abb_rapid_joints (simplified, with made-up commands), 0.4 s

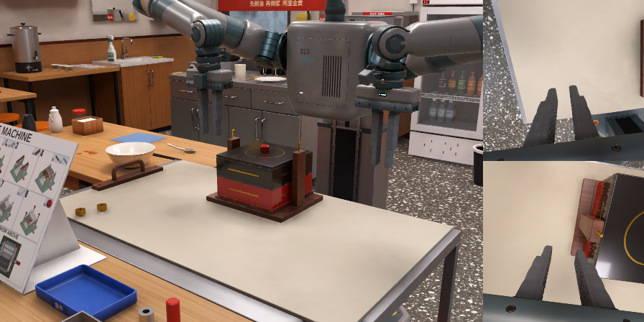R joints 118 30 -113 117 -72 72 79, 514 -113 191, 0 1 -100, 0 100 1, 35. L joints 123 67 -119 123 -79 84 53, 475 371 183, 0 0 -100, 0 -100 0, 19. Torso joints 680. Base. Camera 1533 827 517, -74 -61 -29, -63 78 -1
T_ROB_R: MoveAbsJ [117.7,30.1,-113.1,116.7,-71.6,72.1,79.1], v10, fine, tool0;
T_ROB_R: g_MoveTo 35.5;
T_ROB_L: MoveAbsJ [122.9,66.5,-118.7,123.5,-78.6,84.4,53.1], v10, fine, tool0;
T_ROB_L: g_MoveTo 19.3;
Set_torso [679.9];
Set_base [0.0,0.0,0.0];

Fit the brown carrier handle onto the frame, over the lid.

T_ROB_R: MoveAbsJ [115.0,43.9,-118.7,114.8,-77.8,73.0,64.8], v300, fine, tool0;
